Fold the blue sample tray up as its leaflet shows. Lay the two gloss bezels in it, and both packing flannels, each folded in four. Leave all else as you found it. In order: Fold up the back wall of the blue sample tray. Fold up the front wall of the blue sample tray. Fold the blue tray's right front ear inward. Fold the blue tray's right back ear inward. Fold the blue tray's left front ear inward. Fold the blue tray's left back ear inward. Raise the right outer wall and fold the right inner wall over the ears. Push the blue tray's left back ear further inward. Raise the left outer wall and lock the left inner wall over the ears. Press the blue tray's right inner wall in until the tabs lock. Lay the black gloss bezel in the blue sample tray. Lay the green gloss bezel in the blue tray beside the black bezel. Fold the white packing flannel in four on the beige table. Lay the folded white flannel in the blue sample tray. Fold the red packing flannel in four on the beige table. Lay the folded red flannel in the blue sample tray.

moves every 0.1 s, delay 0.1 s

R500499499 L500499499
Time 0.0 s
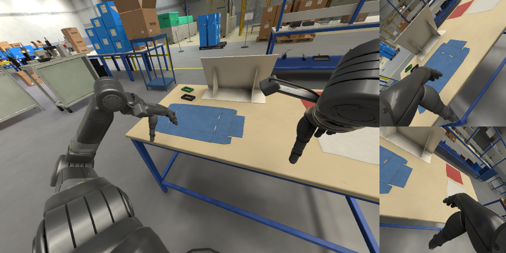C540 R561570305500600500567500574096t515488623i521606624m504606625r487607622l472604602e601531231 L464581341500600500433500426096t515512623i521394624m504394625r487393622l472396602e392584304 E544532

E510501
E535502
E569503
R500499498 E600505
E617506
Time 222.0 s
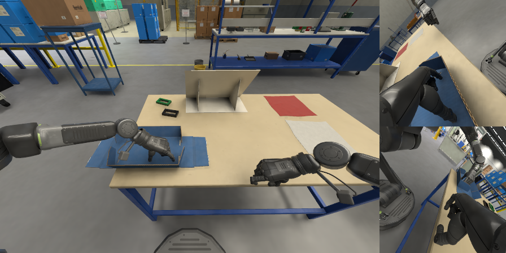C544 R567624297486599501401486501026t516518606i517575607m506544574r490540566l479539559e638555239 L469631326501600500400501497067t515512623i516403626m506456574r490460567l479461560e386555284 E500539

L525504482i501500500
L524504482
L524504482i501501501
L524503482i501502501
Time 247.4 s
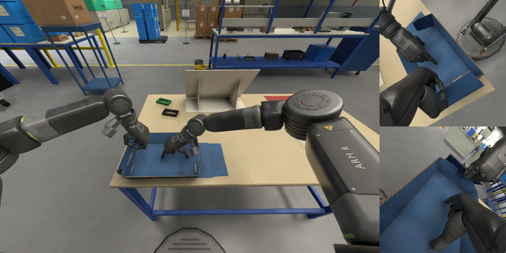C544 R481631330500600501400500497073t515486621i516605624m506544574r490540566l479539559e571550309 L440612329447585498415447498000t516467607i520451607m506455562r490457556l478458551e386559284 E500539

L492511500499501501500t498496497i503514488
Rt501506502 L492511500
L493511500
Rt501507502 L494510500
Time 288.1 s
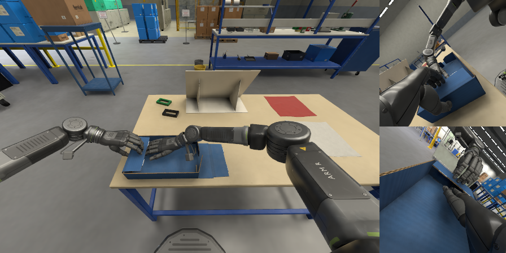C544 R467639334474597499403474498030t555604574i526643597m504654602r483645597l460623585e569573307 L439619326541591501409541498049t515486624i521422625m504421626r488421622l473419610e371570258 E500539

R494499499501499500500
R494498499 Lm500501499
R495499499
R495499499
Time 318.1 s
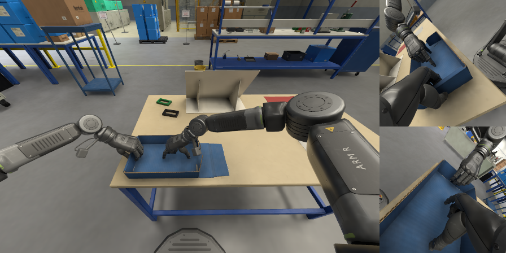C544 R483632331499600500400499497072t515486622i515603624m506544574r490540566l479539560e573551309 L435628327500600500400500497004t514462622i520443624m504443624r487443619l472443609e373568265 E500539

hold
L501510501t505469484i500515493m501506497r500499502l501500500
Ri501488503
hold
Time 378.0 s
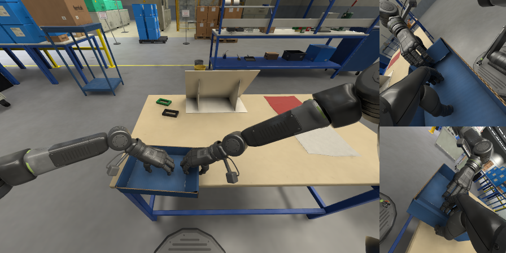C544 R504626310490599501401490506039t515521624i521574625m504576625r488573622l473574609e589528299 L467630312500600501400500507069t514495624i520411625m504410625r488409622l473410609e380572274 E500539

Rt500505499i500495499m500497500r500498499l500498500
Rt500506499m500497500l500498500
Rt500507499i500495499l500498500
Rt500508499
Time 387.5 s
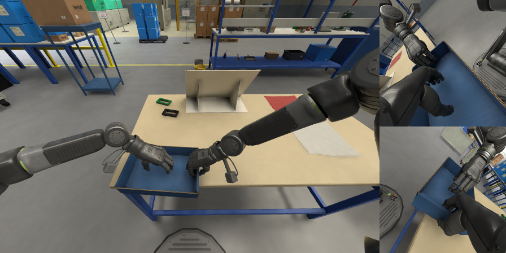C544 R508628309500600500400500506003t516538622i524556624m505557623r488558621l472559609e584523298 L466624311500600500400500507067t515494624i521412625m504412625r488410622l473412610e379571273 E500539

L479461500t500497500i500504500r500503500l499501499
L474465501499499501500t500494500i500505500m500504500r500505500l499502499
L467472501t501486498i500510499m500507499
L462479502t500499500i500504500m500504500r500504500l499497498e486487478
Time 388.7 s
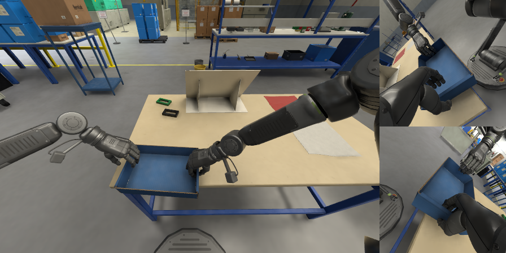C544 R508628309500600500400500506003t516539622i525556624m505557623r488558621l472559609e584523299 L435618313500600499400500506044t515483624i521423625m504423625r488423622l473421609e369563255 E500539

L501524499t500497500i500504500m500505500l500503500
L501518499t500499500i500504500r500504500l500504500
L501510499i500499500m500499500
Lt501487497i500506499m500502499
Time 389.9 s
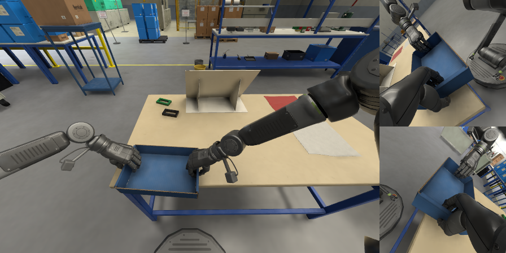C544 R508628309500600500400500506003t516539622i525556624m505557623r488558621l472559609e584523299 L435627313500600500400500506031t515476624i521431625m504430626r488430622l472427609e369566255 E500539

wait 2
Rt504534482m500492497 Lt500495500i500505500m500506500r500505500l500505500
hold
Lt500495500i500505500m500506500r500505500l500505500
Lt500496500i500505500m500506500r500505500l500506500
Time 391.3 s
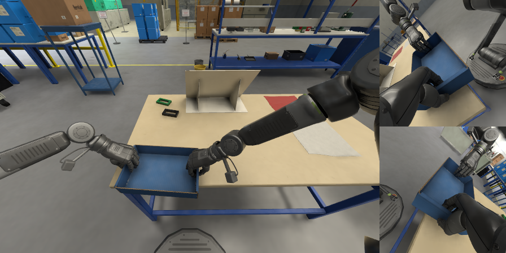C544 R508628309500600500400500505003t516539622i525557624m505558623r488558621l472559609e584523299 L436627313500600500400500506006t515466625i521445626m504445626r488445622l472446610e369566256 E500539

Lt506458476i498521489m501512494r501508496l502504499
Li497522489m501513494r501508496
Lr501507497
hold
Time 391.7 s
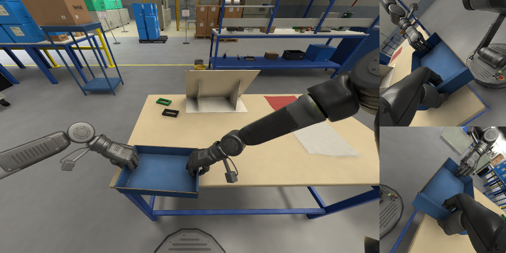C544 R508628309500600500400500505003t516539622i525557624m505558623r488558621l472559609e584523299 L436627313500600500400500507003t516464624i522446625m505446625r487447622l472447610e369566256 E500539

Rt504534481i495482492r500496499l501498500
hold
hold
Rt505533481i502481491m500491496r501495498l500499500
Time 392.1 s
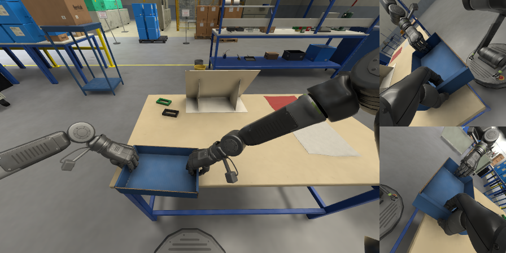C544 R508628309500600500400500505003t515539622i518557624m505558623r487558621l472558609e584523299 L436627313500600500400500507003t516464624i522446625m506446626r487447622l472448610e369566256 E500539

hold
Lr502508496l501504498
L501501499
Rl499500500 L501504499
L501507499i497521489r501507497l501503499
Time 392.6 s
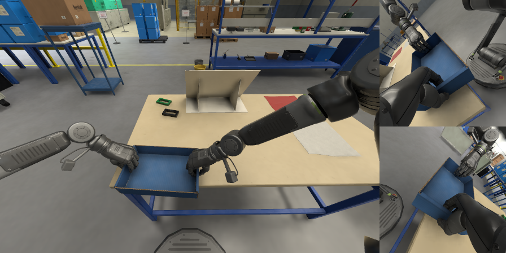C544 R508628309500600500400500505003t516539622i522557624m505558623r488558621l472558609e584523299 L436627313500600500400500507003t516465624i522447625m506447625r488447622l472448609e369566256 E500539

L501510499
L500511499
L500513500i498521489r500505497
hold
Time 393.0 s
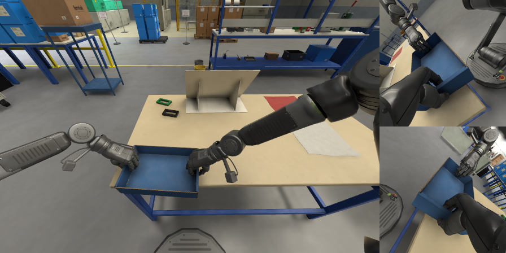C544 R508628310500600500400500505003t516539622i522557624m505558623r488558621l472559610e584523299 L436628313500600501400500507003t516465624i521447625m506447625r488447622l472448609e369567256 E500539

L500513500
L500514500
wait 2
Rt503533481i498482492r500496499l499500500
hold
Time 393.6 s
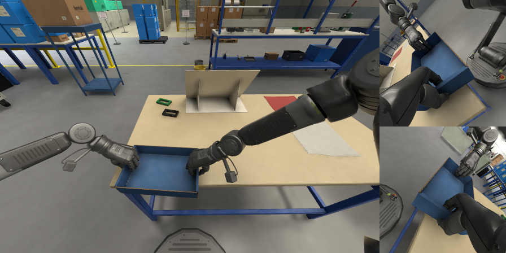C544 R508628310500600500400500505003t516539622i522557624m505558623r488558621l472559610e583523300 L436628314500600501400500507003t516465624i521448624m506448625r488448621l472448609e369567257 E500539

L500514500
hold
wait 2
Rt502529485i496485493m500492496 L500511500t504462480i498518491m498510495r501503499
R501500500t502525488i496487495m500493497 L500507501t504465483i499516493m498509496
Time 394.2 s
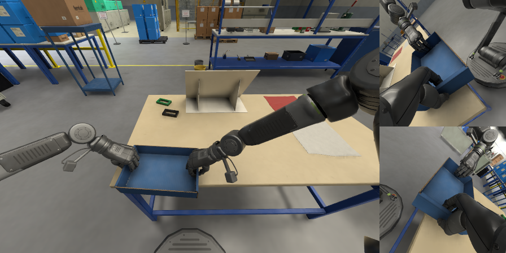C544 R508628310500600500400500505003t516539622i524557624m505558623r488558621l471559610e583523300 L436628314500600501400500507003t516466624i521448624m506448625r488448621l472448609e369567257 E500539

Rt502523489i497488495m500494497l501500500 L501504501t503467485i498515493m499508496r500502499
Rt502521490 L501501502t503469486i500514494l501502499
Rt501520491i500488495m500494497r500496499l502499499 Lt503470487i503513494m502507496
R501499500t501519492m500495498r500497499 Lt503471488i501513494
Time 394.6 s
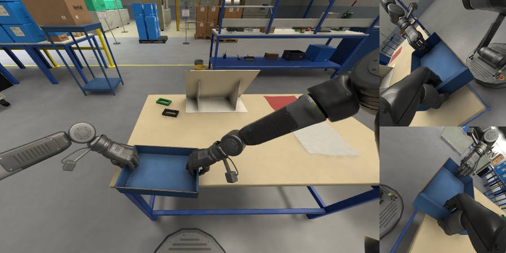C544 R508628309500600500400500505004t515539622i520557624m505558623r487558621l472559610e584523299 L436627313499600500400499507003t516466624i521447625m503447625r487447621l472448609e370567256 E500539

Rt501518492i500490496l501499500 Lt502472488l500501500
Lt502473489m500507497
Lt501473489
Rt501518493l499499500 Ll500502499
Ri499491497l498500500
R502500499
Rt501520492i499489496m500493498l499498500
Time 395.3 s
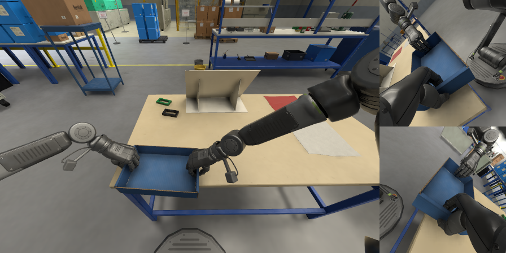C544 R508628309500600500400500505004t515538623i521557624m505558623r487558621l471559610e584523299 L436628313500600500400500507004t517466624i522447625m504447625r487447621l473448609e370567256 E500539

hold
R502500499
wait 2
R506499504500500500500 L504501505499499500500
R510499510 L508500510
R516499519500499500500e532523495 L514500517500498500500
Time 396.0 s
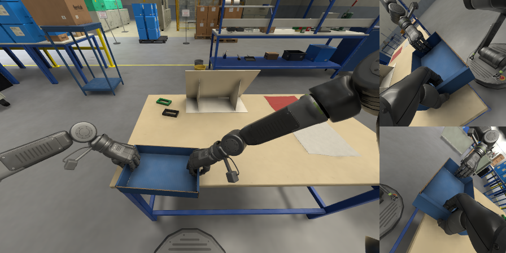C544 R509628310500600500400500505004t515539623i521557625m504558624r487558621l471558610e585523299 L437628314500600499400500507004t517466624i522447625m504447625r487447621l473448609e370567257 E500539

R519500524e538535494 L518501522
R522499528e539540491 L520501525500498500500e508506515
R522500528500499500500e532538491 L520501525500498500500e516505526
R522499528 L520501525500498500500t501474490i498514494r501503499l501502499
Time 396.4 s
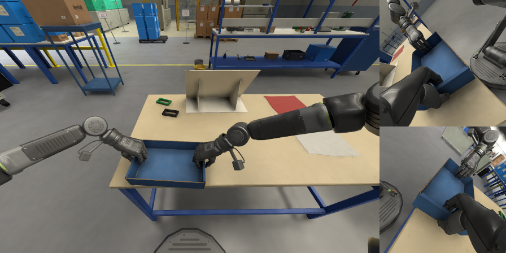C544 R515628319500600500400500504004t515538623i521557625m504558624r487558621l471558610e597535296 L443628322500600500400500505004t517466624i522447625m504447625r487447621l473448609e374569265 E500539

R522500527500499500500 L520501525500498500500
R522499527 L519501524500498500500
R521499527500499500500 L519501524500498500500
R522499528 L519501525500498501500
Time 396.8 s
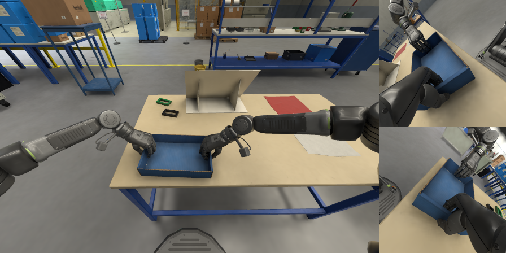C544 R523628330500600500400500502004t515539623i521558625m504558624r487558621l471558610e604545294 L451628332500600499400500504004t517465624i522447625m504447625r488447621l473448609e380571274 E500539

R522499528500499500500 L519501525500498501500l501501500
R522499528m500492496e500508501 L519501525500498500500
R521499527500499500500e497507503 L518501525500498500500
R521499527e496506503 L518501525500498500500
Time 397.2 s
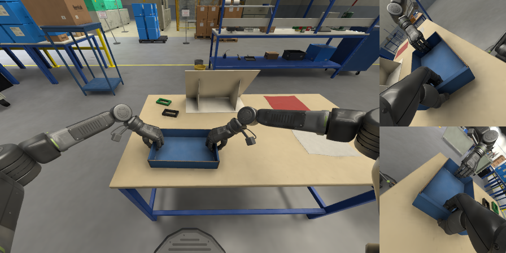C544 R531628340500600499400500500004t515539623i521558625m504558624r487558621l471558610e606550293 L458627342500600499400500502004t517465624i522447625m504446625r488446621l474447610e388572283 E500539

R521499527501499500500 L518501525501498500500
R521499528501499500500 L518501524501497500500
R521500528 L518501524
R521499528500499500500 L518501525
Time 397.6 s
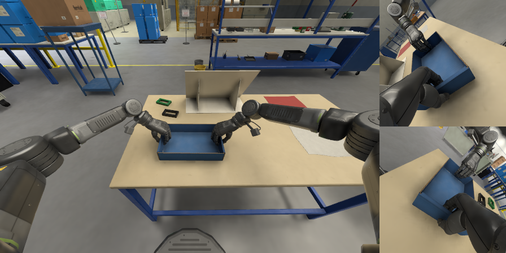C544 R538628351499600499400499498004t515539623i521558625m504558624r487558621l471558610e604553295 L466628351500600499400500500004t517465624i522447625m504446625r488446621l474447610e397574291 E500539

R520499527 L517502524500498501500
R517499523 L514502520
R513499517501500499500 L510502515
R507499509 L504502508500499500500e510498506
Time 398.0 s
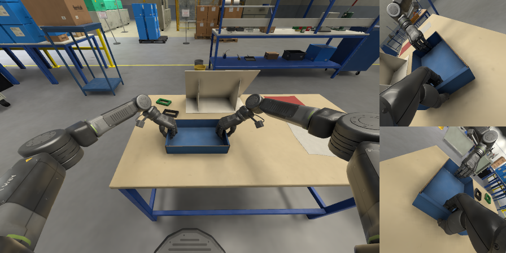C544 R545628361499600499400499497004t515539623i521558625m504558624r487558621l471558610e599557298 L473628360500600499400500499004t517465624i522447625m504446625r488446621l474447610e408574297 E500539

R503499504e496498503 L500502503t502474489i498515493m500508496r501504498l499502499
hold
hold
hold
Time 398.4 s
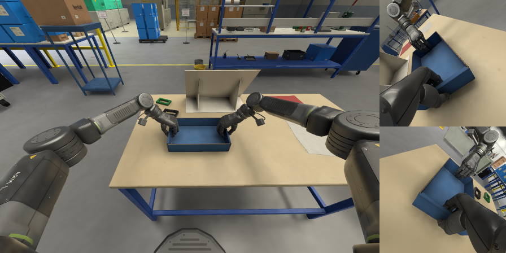C544 R546628362500600499400500497004t515539623i521558625m504558624r487558621l471558610e598557299 L474627361500600499400500499004t517465624i521447625m504447625r489446621l473447609e411573299 E500539

R500499499500500500500 L500499499500500500500
hold
hold
hold
L500499499500500500500
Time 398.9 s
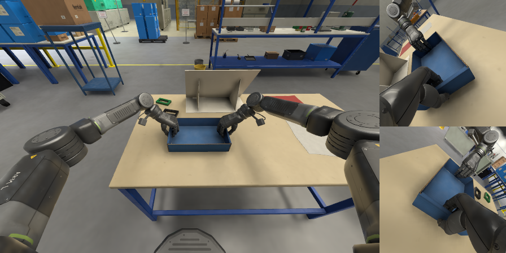C544 R546628362500600499400500497004t515539623i521558625m504558624r487558621l471558610e598557298 L474627361500600499400500499004t517465624i521447625m504447625r489447621l473447609e411572299 E500539

hold
Lr500503499l501501500
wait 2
Rt500510496i500494498m500496498r500499500l499500500 Lt501486496i499508497m500504498r500501499
Rt500501500i500500501m500499500r500501500l500501500 Lt500499500i500501500m500501500r501500500l499500500
R500499499t500499500i500501500m500501500 Lt500501500i500499500m500499500r500499500l500499500
Rt500499500i500502500m500502500r500502500l500502500 Lt500501500i500498500m500498500r500498500l500498500
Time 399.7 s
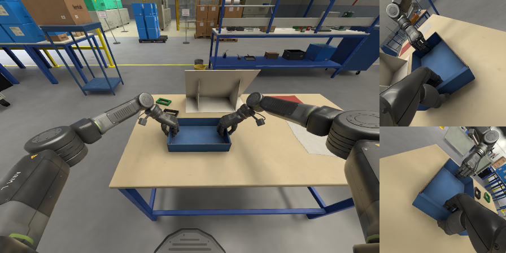C544 R546628362500600499400500497006t515537623i522558625m504558624r487559622l471558610e598557299 L474627361500600499400500500006t517467625i521446626m504446626r489446621l473447610e411572299 E500539

R500499499t500499500i500502500m500502500r500502500l500503500 Lt500501499i500498499m500498499r500497500l500497500
Rt500498500i500503500m500503500r500503500l500503500 Lt500502500i500497500m500497500r500497500l500497500
Rt500497500i500503500m500503500r500503500l500503500 Lt499507499i500491500m500491500r500491500l500490500
Rt500496500r500504500l500503500 Lt499505500r499492500l500492500
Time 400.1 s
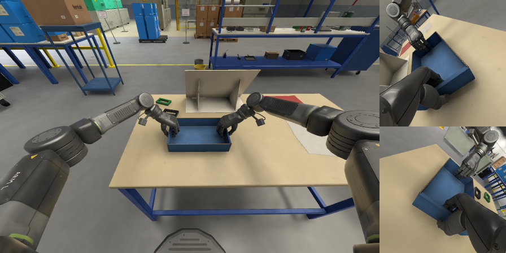C544 R546628362500600499400500497011t515535623i522561625m504561624r487562622l471562610e598557298 L474627361500600499400500499012t516469625i521442625m504443625r489442621l474443610e411572299 E500539

Rt500496501m500501501l501507499 Lt499501500l500494500
Rt500496501i499501500m500501501l501505499 Ll499495500
R500494499t500494501i499504500m500504501r500504500l501506500 L499494499500499500500t500501500i500497500m500496500r500496500l499494500
R500484499i500504500m500504500 L497486499t500502500i500497500
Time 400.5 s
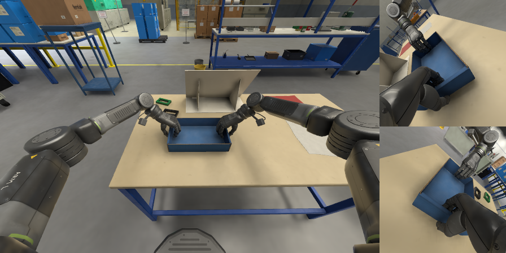C544 R546628362500600499400500497018t515530624i521564625m504564625r487565622l472568609e598557298 L474627361500600499400500499022t515472624i521435625m504435625r488435621l473434610e411572299 E500539

R500472500t500495500i500505500m500505500r500504500l500503500 L496474500
R499462499m500504500r500503500l500502500 L497464500501499500500
R499461499500503500500t500497500i500503500m500503500r500503500l500503500e504480496 L499461500501497500500
R500467498501507500500i500502500e507481495 L500469499501492499500
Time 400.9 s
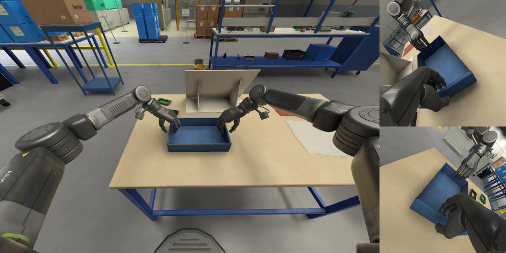C544 R546617362500600499400500497030t514525624i521569625m504569625r487570622l472572609e599553297 L473618361500600500400500498027t515474624i521432625m504432625r488432621l473430610e409569298 E500539

R501474498501511501500t501497500i500503500m500502500r500502500l500502500e511483491 L499476500501487498500
R502475496501514501500 L497477503502483498500
R503473495500516501500t500497500i500503500m500503500r501502500l500502500 L496476506502482497500l500499500e486487494
R505472493501517501500t500498500 L495476509502481497500
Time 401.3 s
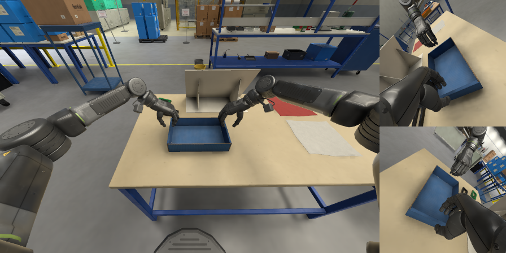C544 R547607361499600501401499512035t515522624i521572625m504572625r487572622l472574609e604545294 L473608362501600502402502480027t515474624i521432625m504432625r488432621l473430610e404564297 E500539

R506473492501517501500t500497500i500502500m500503500r500503500l500503500 L494477511502481497500
R507474491501517501500t500498500 L494479512502481498500
R507474491501516501500t500497500i500502500m500502500r500503500l500503500 L493480514503481498500t500501500i500499500r500499500
R508474490501516502500t500498500e514481479 L492481515503481497500
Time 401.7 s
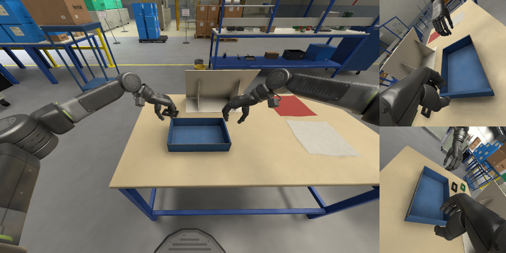C544 R549597359498600502406497534041t515519624i521575625m504575625r487575622l472577609e611538287 L471600367504600505410506456027t515474624i521432625m504432625r488432621l473429610e400559295 E500539

R509475488501516502500t500498500i500503500m500502500r500502500l500502500 L492482516503481497500
R510475487500517501500i500502500 L491484517502481497500
R510477487500517501500t500497500i500502500m500503500r500502500l500502500 L491485518502481498500
R511477487500517501500t500498500r500502500e513490477 L491486519502481498500
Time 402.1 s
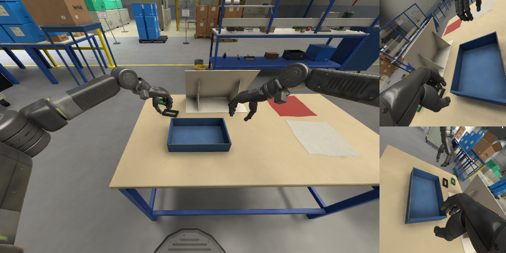C544 R553588355497600504416495554045t515517624i521577625m504577625r488578622l472580610e616531278 L467593374506599509424511436028t515475624i521431625m504432625r488431621l473429610e398556294 E500539

R511478486501516501500t500497500i500503500m500503500r500503500l500503500e513496479 L491486519503481497500
R512478485501516501500i500502500e514500478 L491487519503481497500e503488501
R512477485501517501500e513499478 L490487519503480497500
R512478485501517501500e511498479 L491487519503480498500
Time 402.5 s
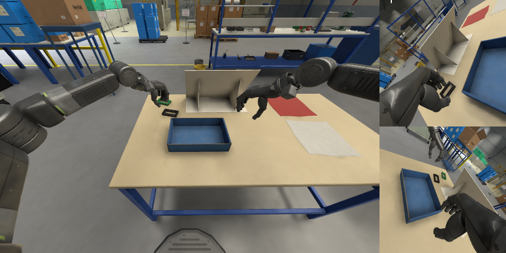C544 R557580350496600506430493571051t515514624i521580625m504580625r487580622l473583610e622529269 L464589382507599514443515419028t515475624i521431625m504432625r488431621l473429610e399552294 E500539

R512479485500517501500e510501481 L491489519502481498500
R513480484500517501500e510503481 L491489521502481498500
R512481486500515501500 L491490519502482498500
R509485488501512500500 L493492514502486498500
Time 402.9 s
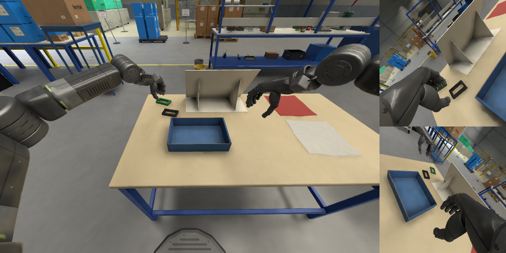C544 R562572345496600507448492585051t515514624i521580625m504580625r487581622l473583610e626529261 L460584390505598518466519408028t515475624i521431625m504432625r488431621l473429610e402548296 E500539

R505490492500508500500 L495495509502491499500
R502495495
hold
L499499499
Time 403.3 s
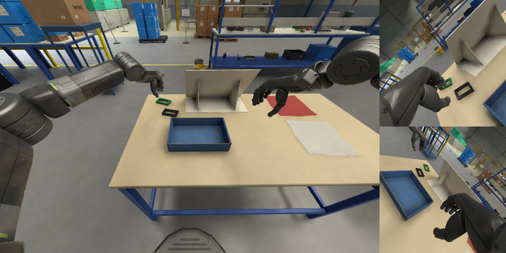C544 R565569342496600508456491589051t515514624i521580625m504580625r487581622l473583610e628529257 L459583394504598520477521405028t515475624i521431625m504432625r488431621l473429610e404547297 E500539

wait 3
R498499499 L499499498
R498498498 L498499498
R498498498
hold
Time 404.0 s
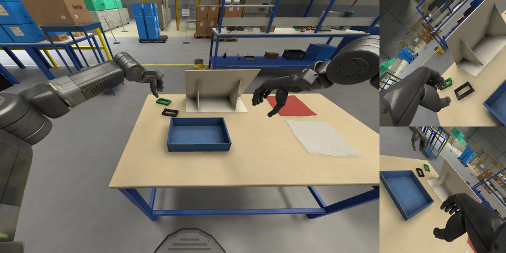C544 R564569342496600508456491589051t515514624i521580625m504580625r487581622l473583610e628529257 L459583393504598521477521405028t515475624i521431625m504432625r488431621l473429610e404547297 E500539

R499499499
hold
L499500499
R499504500e502515505 L499505499e501513502
R499512500e505533510 L499513500499500500500e500531505
R499521500499500500500e506549513 L499523500e500547508
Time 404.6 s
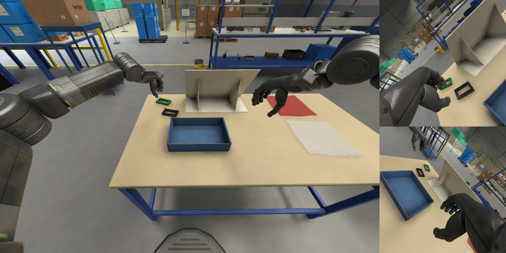C544 R564569342497600508456491589051t515514624i521580625m504580625r487581622l473583610e628530258 L458583393504598521477521405028t515475624i521431625m504432625r488431621l473429610e404548297 E500539

R500528501e505553513 L500529501e499553508
R499530501e505553512 L500531500e499553508
R500527499e504546510 L499527499e499547507
R499521498e503539508 L499522499e499539507
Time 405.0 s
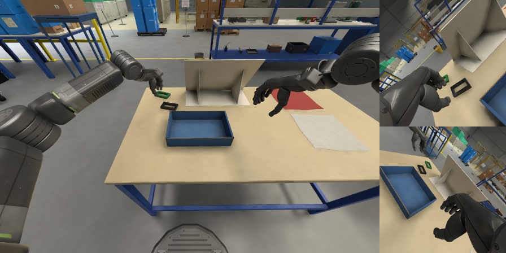C546 R564570338496600507456492589051t515514624i521580625m504580625r487581622l473583610e630540258 L459585389504598519477520405028t515475624i521431625m504432625r488431621l473429610e403557295 E500539

R499519498e502535508 L499519499e499536507
R499520499e501536510 L500521499e499537508
R499522500e501539511 L499523499e500540509
R499522499e501539511 L499521499e500540509
